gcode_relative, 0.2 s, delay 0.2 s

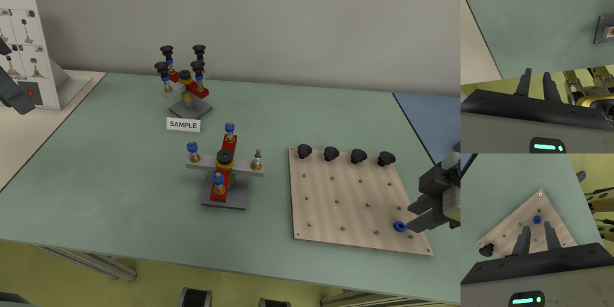R 308 -313 867, 0 0 -100, -91 41 0, 29. L 330 349 1052, 0 0 -100, -38 -93 0, 25. Base. Camera 115 9 1243, 62 7 -78, 12 -99 0

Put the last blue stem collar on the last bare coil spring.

T1 G91 G1 X0.0 Y0.0 Z-18.9
